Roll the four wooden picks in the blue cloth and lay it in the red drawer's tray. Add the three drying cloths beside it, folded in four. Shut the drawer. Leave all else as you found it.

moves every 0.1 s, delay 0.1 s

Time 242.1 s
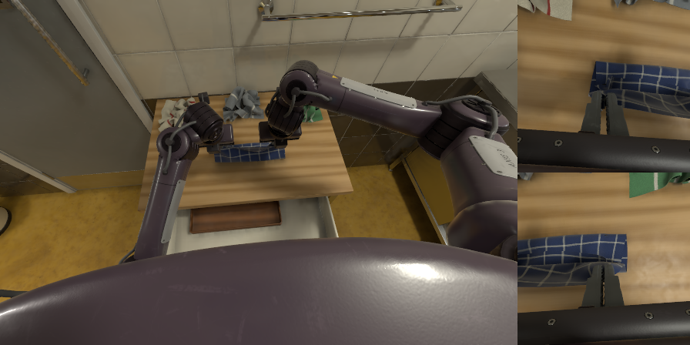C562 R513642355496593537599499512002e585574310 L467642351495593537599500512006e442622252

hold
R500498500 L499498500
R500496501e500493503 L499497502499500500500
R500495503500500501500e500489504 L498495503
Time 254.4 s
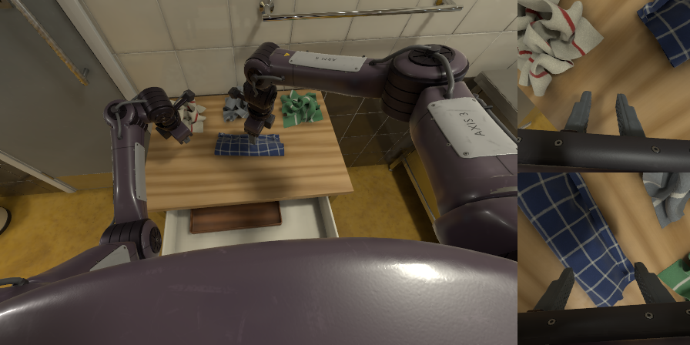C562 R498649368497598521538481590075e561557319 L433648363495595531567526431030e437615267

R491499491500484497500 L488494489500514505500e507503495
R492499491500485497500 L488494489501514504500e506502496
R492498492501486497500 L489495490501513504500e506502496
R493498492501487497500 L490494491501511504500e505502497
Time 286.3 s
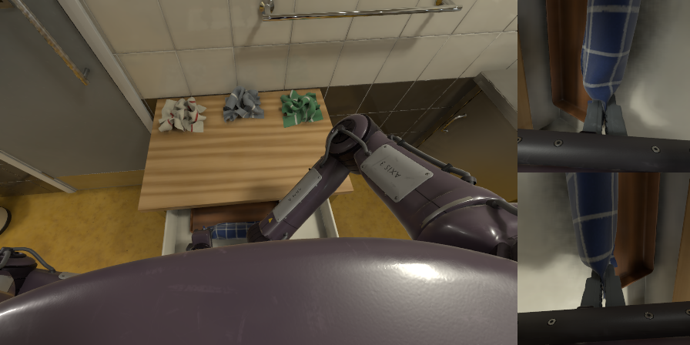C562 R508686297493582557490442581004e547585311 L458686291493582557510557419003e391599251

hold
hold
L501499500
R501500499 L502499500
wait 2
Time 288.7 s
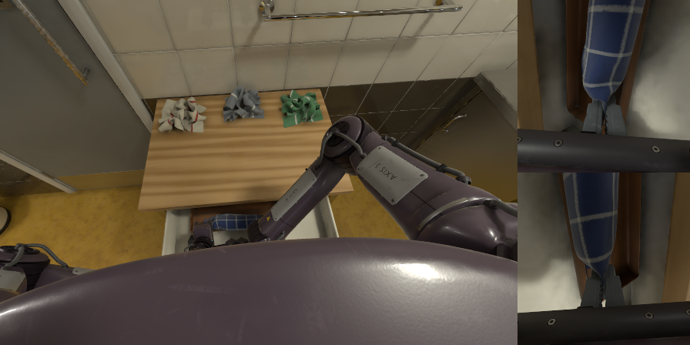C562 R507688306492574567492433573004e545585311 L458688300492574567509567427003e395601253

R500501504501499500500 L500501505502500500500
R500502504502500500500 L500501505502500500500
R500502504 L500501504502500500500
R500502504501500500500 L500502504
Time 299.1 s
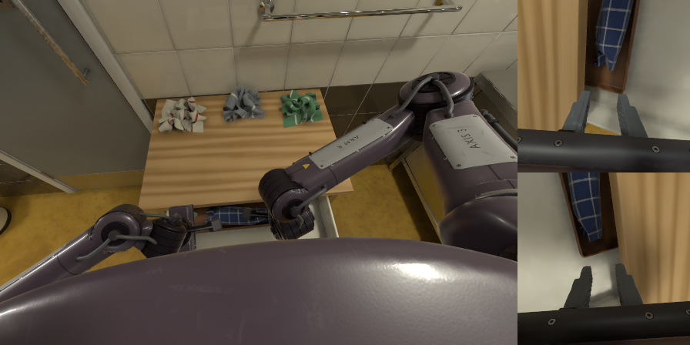C562 R514653302496593538500462593029e572564318 L454654294496592540511540409033e396606221

R501494509500505502500e505484501 L498494508499498501500e588542455
R501496511499507502500e505485501 L499495509499497501500e584528468
R500496512499507503500e506485500 L500494511499498500500e571517485
R500496514500507503500e506484500 L502493515500498500500e556511498
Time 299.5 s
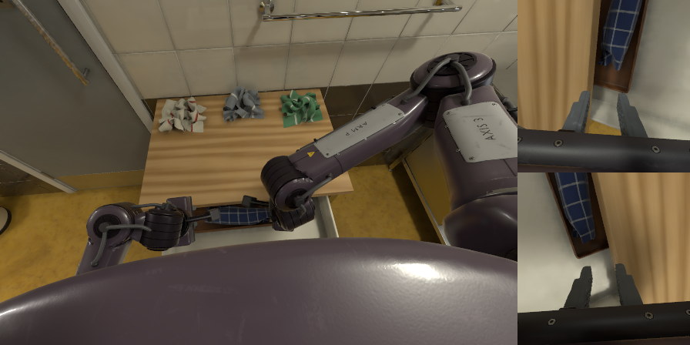C562 R514651306496593537509464593029e574557319 L452652298495592538514538409033e431619207

R500495520500510504500e507483499 L503493523501496499500e539509510
R499494525499514505500e513488497 L502492531501495498500e523509519
R499494528499515506500e516494495 L502491536502495498500e513507527
R499494529500515507500e515496494 L503491536502495498500
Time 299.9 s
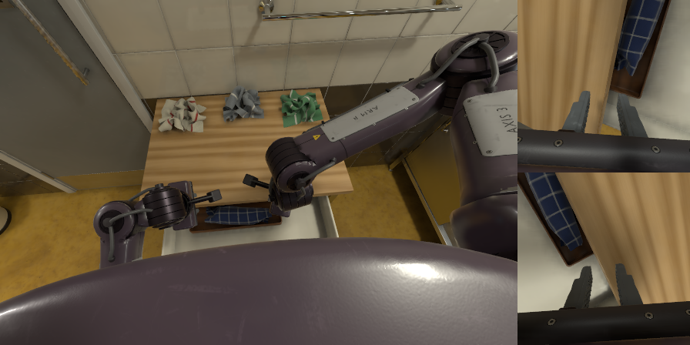C562 R514649316496593537527466590029e578552317 L453649309495592538520538410033e445622214

R499493529500516507500 L502492536502495498500
R500494529499516506500 L502493535502495498500
R499496530499515506500 L503496535502495498500
R497498532500515506500 L503499535502494498500
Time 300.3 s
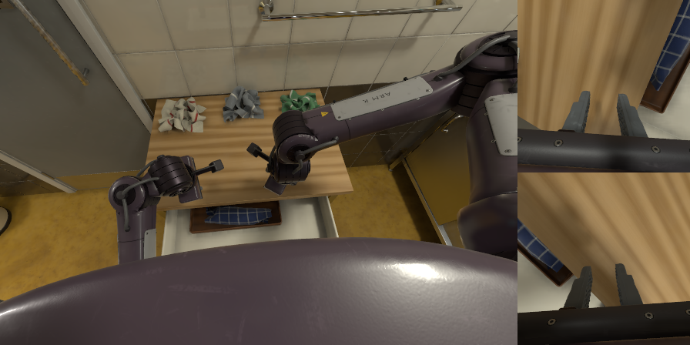C562 R513646330496593537552471581029e583551315 L454646325495592539528539412033e446624229

R497500536500515506500 L503501535502494498500
R496503538500515506500 L503502534502494497500
R496503538500515506500 L504502534501494497500
R497503538499515506500 L504502534501495497500
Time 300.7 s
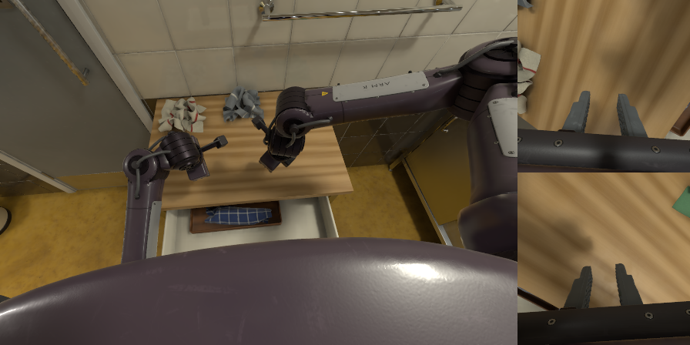C562 R512647344496593537569476568029e583553315 L455647339495591541537540416033e440624240

R497503538500516507500 L504501534502495498500
R496504538500516507500 L504502534502494498500
R496503538500515506500 L504502534502494497500
R496503538500515506500e482505505 L503502535502495497500
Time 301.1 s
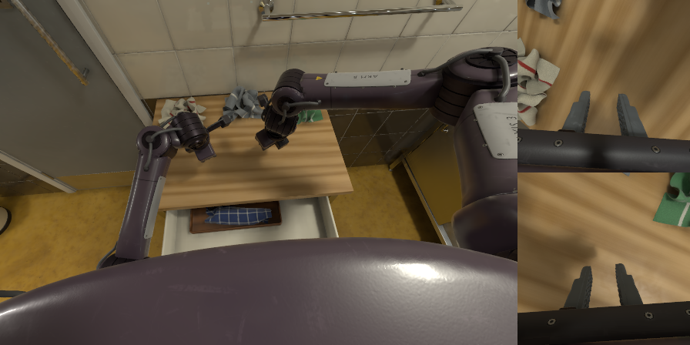C562 R510649364496593537587486547029e578558316 L457649357494591542546539421033e432619257

R497503538500515506500 L503502535501495497500
R497502538500515506500 L504502534501494497500
R497502534500514506500 L505501531502495497500
R497502530500512505500 L504501526502496498500
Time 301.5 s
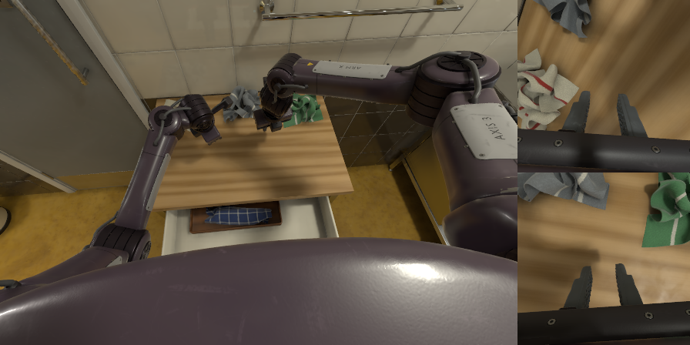C562 R508651381496593537597495525029e570560318 L458650373494590542555538426033e431612270

R498501523500510504500 L503501520501497498500
R499501515500507503500 L502500514501498499500
R499500507 L502499507
hold
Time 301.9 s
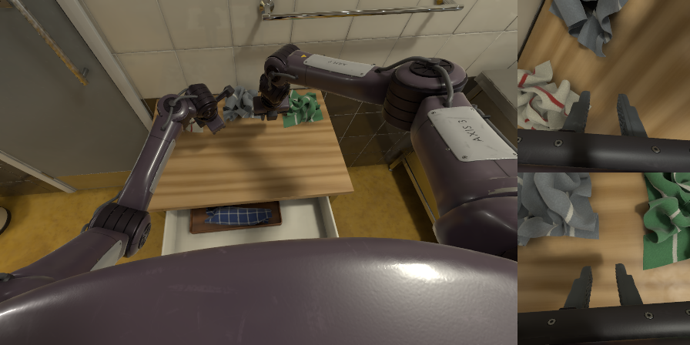C562 R507652390496593536599500512029e564563318 L459651381494590543559538429033e431609275

hold
hold
hold
hold
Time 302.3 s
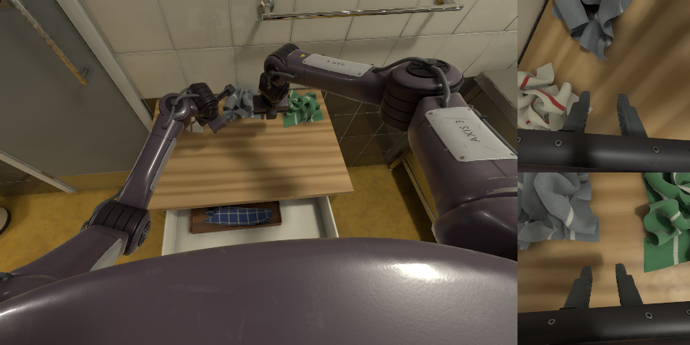C562 R507652391495593537599500512029e564563318 L459651381494590543559538429033e431609275

L499499498
L499499498
hold
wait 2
Re498512498
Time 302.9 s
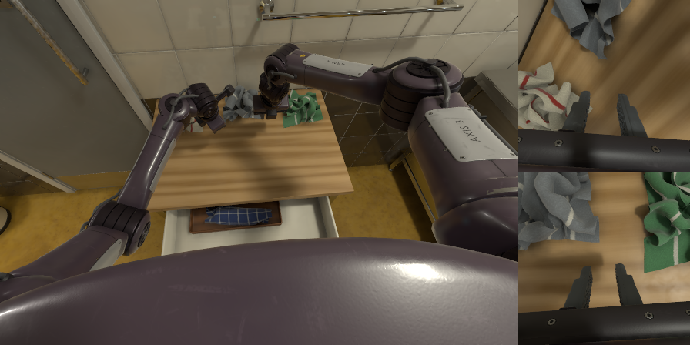C562 R507652391495593537599500512029e564563318 L459651381494590543559538429033e431609275

Re501521495
Re500523494 L500499499
Re498521494
Re497521494
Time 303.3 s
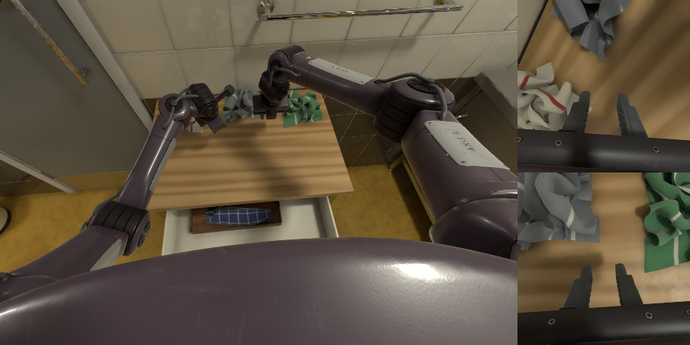C562 R507652391495593537599500512029e565572316 L459651381494590543559538429033e431609275

Re496521493
Re495520493
Re494519493
R500499499e493520492
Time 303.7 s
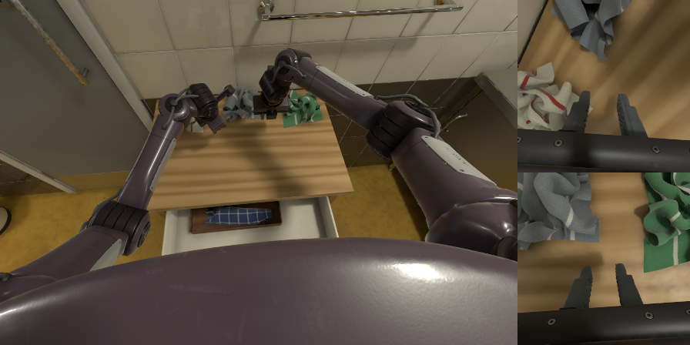C562 R507652391496593537599500512029e565581312 L459651381494590543559538429033e431609275

Re493519491
Re492518491
Re492518490
Re491517490
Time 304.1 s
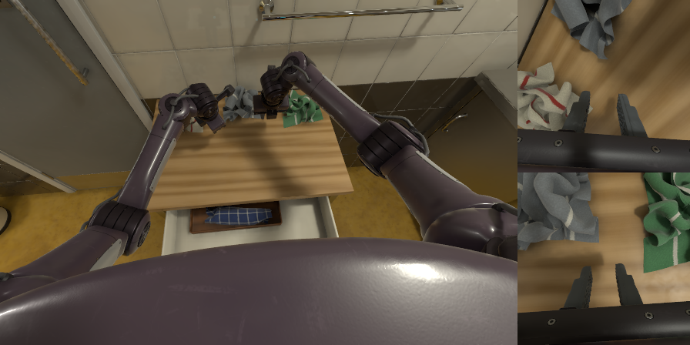C562 R507652391495593537599500512029e563590308 L459651381494590543559538429033e431609275

Re491516489
Re490516489
Re490515489
Re490514489
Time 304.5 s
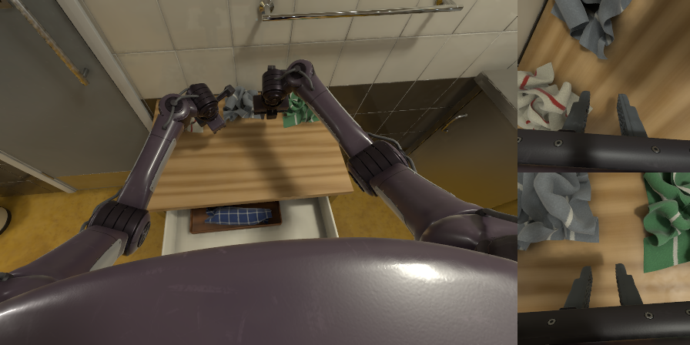C562 R507652391495593536599500512029e559598302 L459651381494590543559538429033e431609275

Re490513489
Re490512489
Re491509492 L500499499500499499496
R499500500 L500499500500497498500
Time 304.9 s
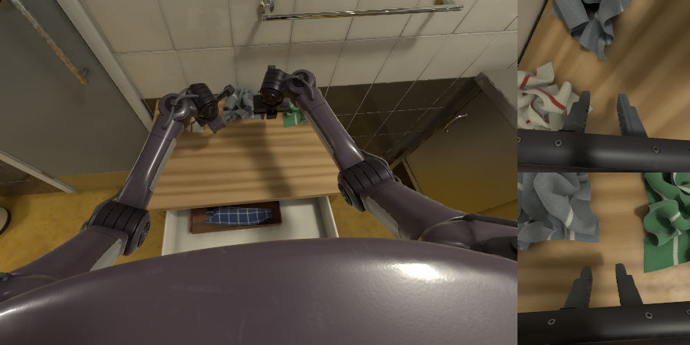C562 R507652391495593536599500512029e555604297 L459651381494590543559538429033e431609275

R497502503 L500500501500494497500
R496503505 L500500503500491496500
R495503506 L500500505500489495500
R494504507 L499501505500487494500
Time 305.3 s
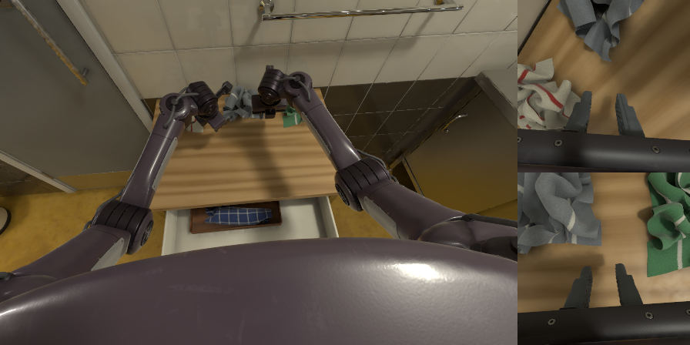C562 R505654393496593537599500512029e554602298 L459651383494590542570534437029e433609276

R493505507 L499501505500486494500
R494505507 L500500505499486494500
R494505507 L500500505499486493500
R494505507 L500501505500485493500
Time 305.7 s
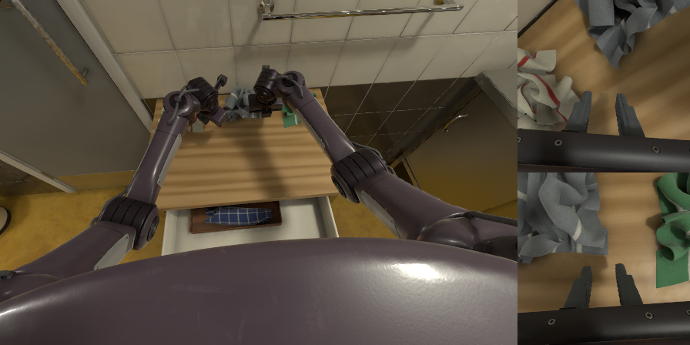C562 R502656397496593537599500512029e551598302 L459652386495591540585525454029e437608278

R494505507 L499500505500485494500
R494505507501501500500 L499500505500486494500
R494505507 L500500506500486493500
R496507506 L500501505500486493500
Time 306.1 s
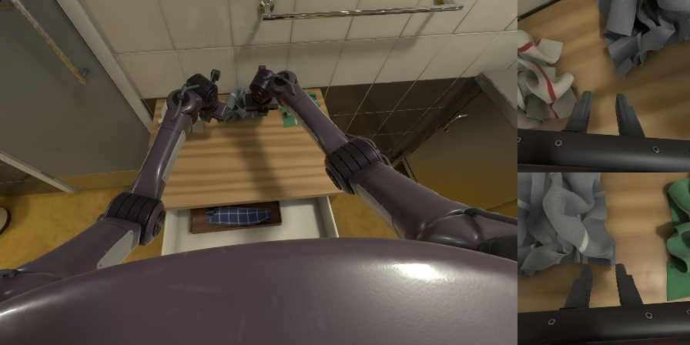C562 R500659401496593537599500511029e547594305 L458652389495592539595516475029e440606280

R498508505 L500500505500486494500
R499508504 L500500505500487495500
R500507503 L500500504500489495500
R500504502 L500500502500492496500
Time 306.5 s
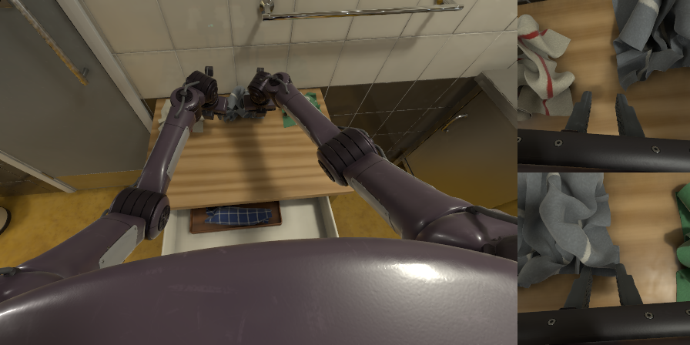C562 R499664404496593537599500511029e542589307 L458653391496593537600507494029e442605282

R501502500 L500499501500494498500
L500499500500497499500
R501499497
hold
